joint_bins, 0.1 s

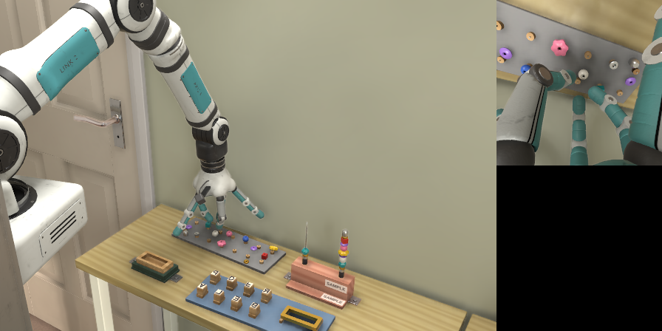R joints 19 57 92 -1 29 -54, 597 -190 60, 3 -2 -100, 81 58 1, 25, tips 0 -20 147, 111 -36 131, 12 16 146, -12 16 147, -107 -35 135. Torso joints 814. Base. Camera -585 -613 832, 86 25 -44, 28 -96 0

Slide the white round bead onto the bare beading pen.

128 129 127 127 129 128 40 128 128 128 128 128 128 128 128 128 128 128 128 128 128 128 128 128 128 128
